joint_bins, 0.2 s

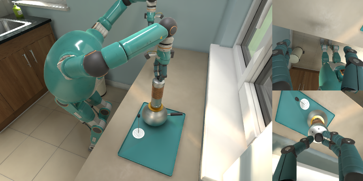R joints 142 70 -91 78 117 -104 -69, 537 -243 328, -3 1 -100, -33 94 2, 20, tips 0 -18 146, 12 20 147, -12 18 146. L joints 154 81 -99 101 124 -100 141, 447 239 334, 0 0 -100, 0 -100 0, 126, tips 0 75 145, 12 -74 147, -12 -74 147. Torso joints 393. Base. Camera 516 -869 792, -11 74 -67, 99 15 0

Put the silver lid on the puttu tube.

132 126 131 120 128 120 125 59 128 125 128 128 129 127 128 130 128 128 128 128 128 128 128 128 255 128 128 128 128 128 128 128 128 128 128 128 128 128
